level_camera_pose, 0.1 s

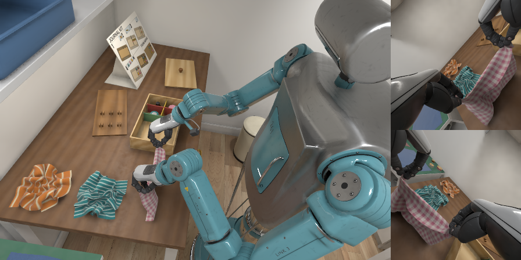R -34 678 599, -1 100 0, -100 -1 -2, 0, tips 16 45 122, 22 55 125, 5 53 123. L -54 680 412, 0 100 0, 96 0 -27, 0, tips 12 -45 122, 23 -53 125, 4 -51 123. Base. Camera 853, 10 70 71, 99 -14 0
R491670400499600500400499498000t500500500i500500500m500500500 L487670353500600500596500473000t500500500i500500500m500500500 B500500500

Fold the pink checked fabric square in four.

R494673400499600500400499498000t502517492i498486493m500496498 L489673353500600500596500473000t505482492i497516493m500504498
